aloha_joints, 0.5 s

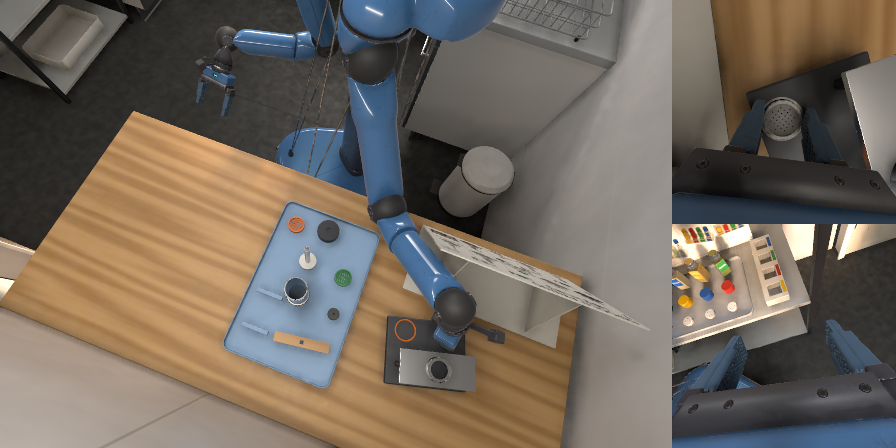R joints 21 -24 125 37 -75 124, 402 -199 729, 58 40 -71, 56 -83 -1, 94. L joints 81 37 89 -13 -107 -150, 122 811 891, -17 34 -92, 89 46 0, 45. Torso joints 544. Base. Camera 428 665 1761, -20 -26 -95, -89 46 6
[1.417, 0.646, 1.554, -0.235, -1.870, -2.613, 0.48, 0.362, -0.419, 2.185, 0.644, -1.307, 2.167, 1.00, 0.544, 0.000, 0.000, 0.000]

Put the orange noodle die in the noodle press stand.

[1.415, 0.653, 1.564, -0.237, -1.887, -2.614, 0.61, 0.362, -0.418, 2.184, 0.644, -1.307, 2.167, 1.00, 0.544, 0.000, 0.000, 0.000]
